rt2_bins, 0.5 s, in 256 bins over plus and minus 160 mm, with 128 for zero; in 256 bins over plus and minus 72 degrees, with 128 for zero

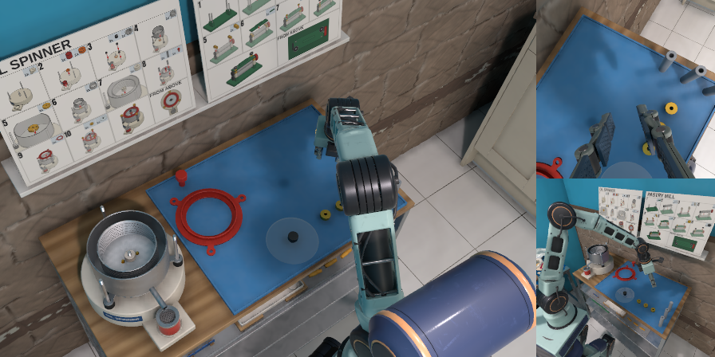R 418 -382 182, 16 -28 -94, -87 -49 0, 37. Base. Camera -3 525 1445, 32 -48 -82, -78 -62 6

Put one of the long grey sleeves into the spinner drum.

0 98 44 110 123 125 133 187 128 128 128
